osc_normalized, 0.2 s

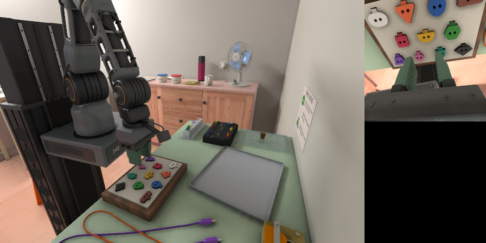R 321 -109 86, 0 0 -100, -12 -99 0, 35. Base. Camera 586 -482 377, -31 87 -39, 94 33 -2

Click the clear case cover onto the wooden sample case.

[0.188, 0.216, 0.048, 0.000, 0.000, 0.000, 0.17, 0.000, 0.000, 0.000]
